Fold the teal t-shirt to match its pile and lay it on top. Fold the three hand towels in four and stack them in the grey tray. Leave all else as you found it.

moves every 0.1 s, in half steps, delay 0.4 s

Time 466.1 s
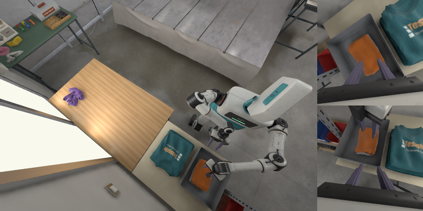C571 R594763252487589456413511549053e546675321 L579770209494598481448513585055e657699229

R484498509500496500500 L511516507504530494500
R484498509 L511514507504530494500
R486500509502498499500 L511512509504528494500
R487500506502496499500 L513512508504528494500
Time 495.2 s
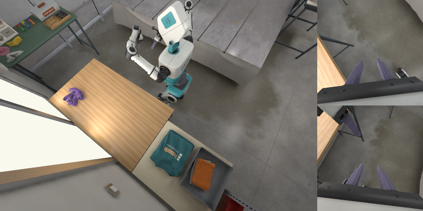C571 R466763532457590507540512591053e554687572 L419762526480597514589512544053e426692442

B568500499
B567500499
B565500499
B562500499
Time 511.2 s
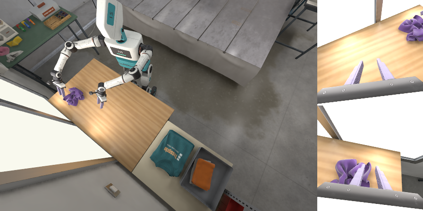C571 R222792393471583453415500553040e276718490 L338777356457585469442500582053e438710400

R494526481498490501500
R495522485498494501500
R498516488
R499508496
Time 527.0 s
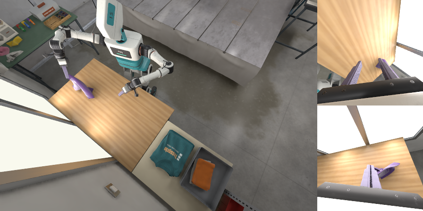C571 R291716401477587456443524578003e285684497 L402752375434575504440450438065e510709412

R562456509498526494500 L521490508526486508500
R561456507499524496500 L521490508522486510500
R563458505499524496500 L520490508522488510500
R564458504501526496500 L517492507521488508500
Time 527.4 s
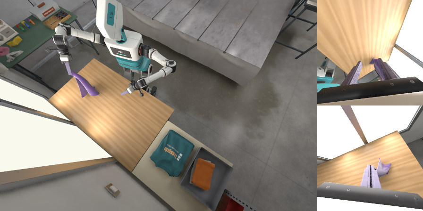C571 R306706404473588461462528588003e294673492 L408748377426567510453460421065e517712417

R564460504499526498500 L515494506520490508500
R566460504499526498500 L515494506518490509500
R566460504499526498500e575466478 L515492506517490507500
R566462502500524500500 L513494506517492507500
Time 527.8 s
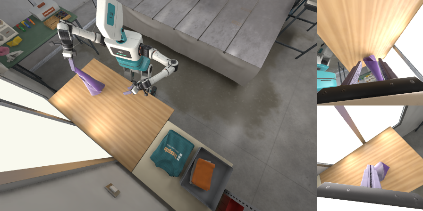C571 R318698405470588465478529593003e302667488 L412746379421561513463471412065e521714420

R565462500498524501500 L511496507517492507500
R563464498498526501500 L510496505517492507500
R552472500498522501500 L508498504513494506500
R538480500498514501500 L505500503508496504500
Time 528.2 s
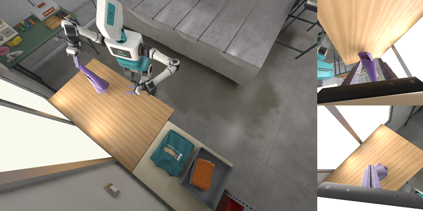C571 R334687406464589472499530595003e322658481 L416744380416553514473483405065e525717425

R517490501498508501500 L501500502505498503500
L501498502
R499500498500500500500
hold
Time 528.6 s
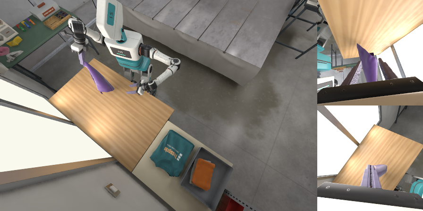C571 R346681406460589477514530594003e335656476 L418744381413547515479492403065e526718427

R500500500
hold
hold
hold
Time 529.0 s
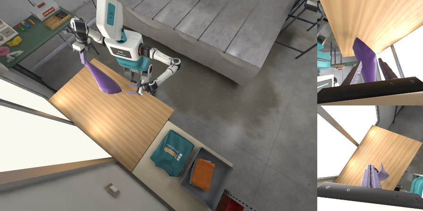C571 R348680406458588478517531594003e338656476 L418744382413546515480494402065e527718427

hold
R500496500e506494504 L500496500
R500484500e506482504 L500484500e499480498
R501466502e503468501 L500468500e499464498
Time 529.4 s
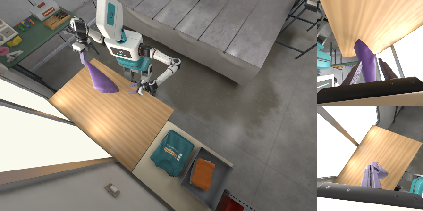C571 R348680406458588478516531594003e338656476 L418744382413546515479494402065e527718427

R501454502e504460499 L500456500e499458498
R500450500e508458498 L500452500e499458498
R500454500e506458498 L500456500e499458498
R500462500e498460501 L500464500e499460498
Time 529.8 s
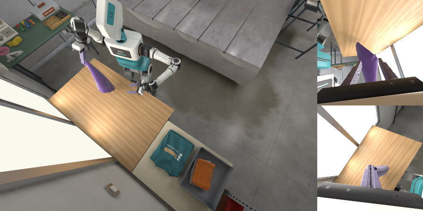C571 R348678406458588478516531594003e339654476 L418742382413546516479494402065e527717427

R500476500e490462503 L500476500e500466500
hold
hold
L500500500
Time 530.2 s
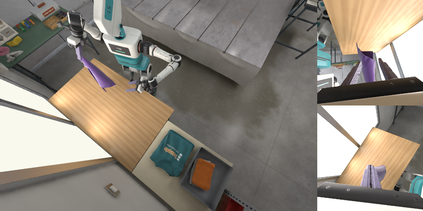C571 R348667406458588478517531594003e340643476 L418731382413546515479494402065e527705427

hold
hold
hold
hold
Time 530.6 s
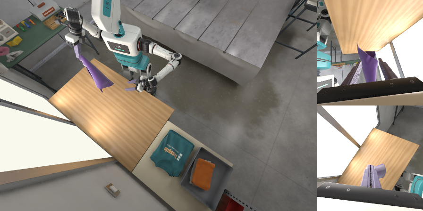C571 R348665406459588478516531594003e339640476 L418729382413546515479494402065e527703427

hold
hold
hold
hold
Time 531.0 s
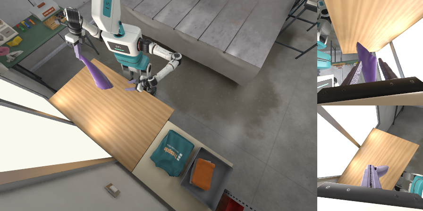C571 R348665406459588478516531594003e339640476 L418729382413546515479494402065e527703427

hold
hold
hold
hold
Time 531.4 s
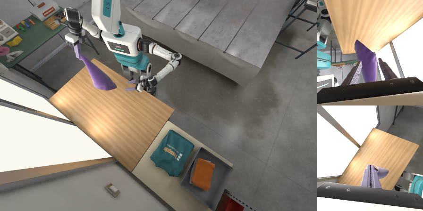C571 R348665406458588478516531594003e339640476 L418729382413546515479494402065e527703427

hold
hold
hold
hold
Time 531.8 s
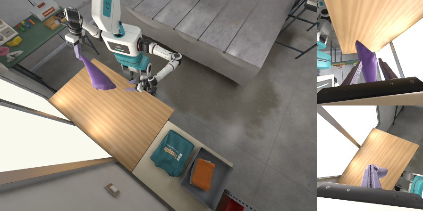C571 R348665406458588478516531594003e339640476 L418729382413546515479494402065e527703427

hold
hold
hold
hold
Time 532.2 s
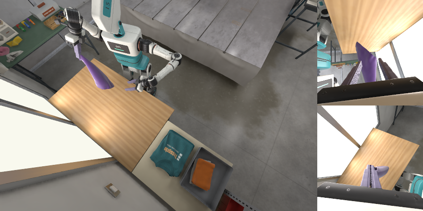C571 R348665406458588478516531594003e339640476 L418729382413546515479494402065e527703427

hold
hold
hold
hold
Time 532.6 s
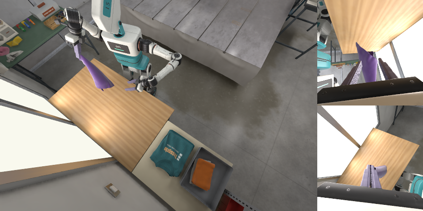C571 R348665406458588478516531594003e339640476 L418729382413546515479494402065e527703427

hold
hold
hold
hold
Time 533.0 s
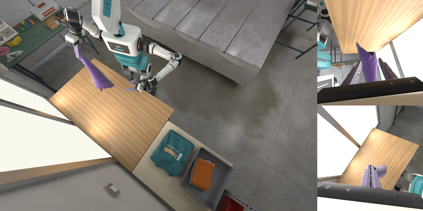C571 R348665406458588478516531594003e339640476 L418729382413546515479494402065e527703427

hold
hold
hold
hold
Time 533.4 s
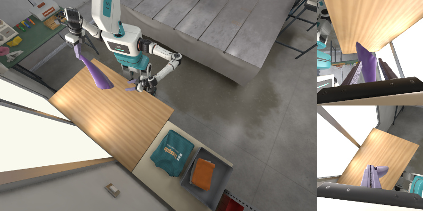C571 R348665406458588478516531594003e339640476 L418729382413546515479494402065e527703427

hold
hold
hold
hold
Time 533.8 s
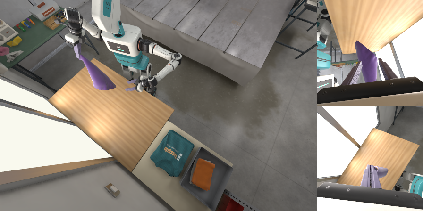C571 R348665406458588478516531594003e339640476 L418729382413546515479494402065e527703427

hold
hold
hold
hold
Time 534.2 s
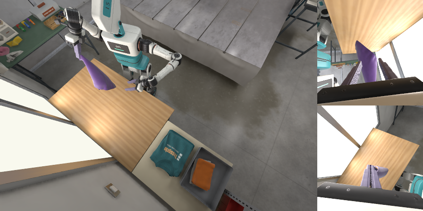C571 R348665406458588478516531594003e339640476 L418729382413546515479494402065e527703427

hold
hold
hold
hold
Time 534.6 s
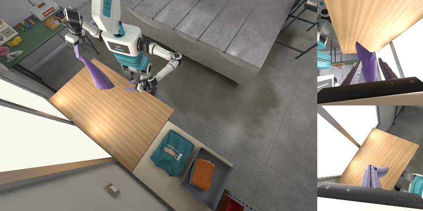C571 R348665406458588478516531594003e339640476 L418729382413546515479494402065e527703427

hold
hold
hold
hold
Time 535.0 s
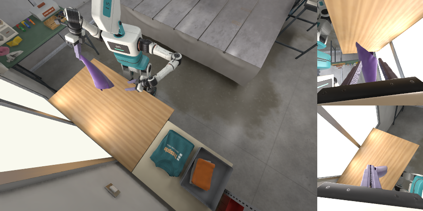C571 R348665406458588478516531594003e339640476 L418729382413546515479494402065e527703427

hold
hold
hold
hold
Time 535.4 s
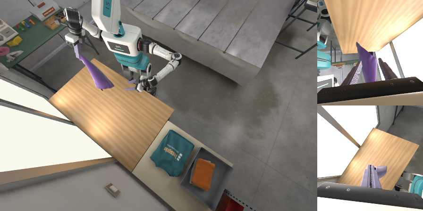C571 R348665406458588478516531594003e339640476 L418729382413546515479494402065e527703427

hold
hold
hold
hold
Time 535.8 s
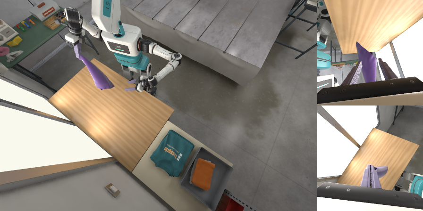C571 R348665406458588478516531594003e339640476 L418729382413546515479494402065e527703427

hold
hold
hold
hold
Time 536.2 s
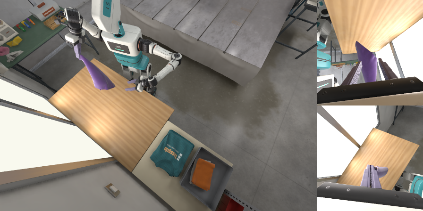C571 R348665406458588478516531594003e339640476 L418729382413546515479494402065e527703427

hold
hold
hold
hold
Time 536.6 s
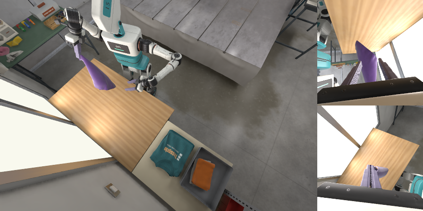C571 R348665406458588478516531594003e339640476 L418729382413546515479494402065e527703427

hold
hold
hold
hold
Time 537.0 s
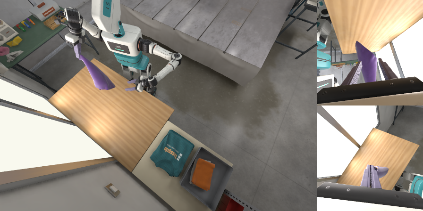C571 R348665406458588478516531594003e339640476 L418729382413546515479494402065e527703427

hold
hold
hold
hold
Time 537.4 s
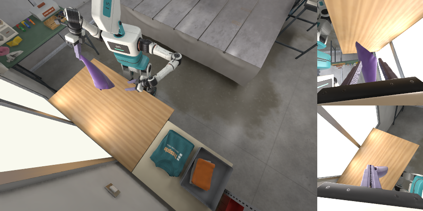C571 R348665406458588478516531594003e339640476 L418729382413546515479494402065e527703427

hold
hold
hold
hold
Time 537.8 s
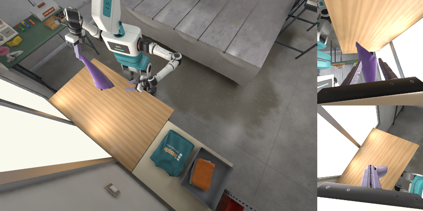C571 R348665406458588478516531594003e339640476 L418729382413546515479494402065e527703427

hold
hold
hold
hold
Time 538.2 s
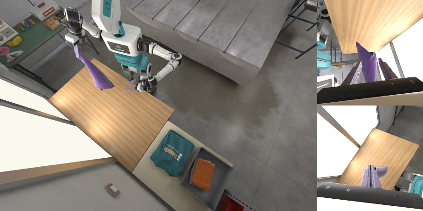C571 R348665406458588478516531594003e339640476 L418729382413546515479494402065e527703427

hold
hold
hold
hold
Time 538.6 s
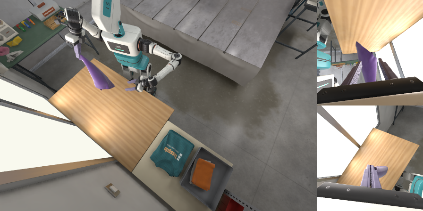C571 R348665406458588478516531594003e339640476 L418729382413546515479494402065e527703427

hold
hold
hold
hold
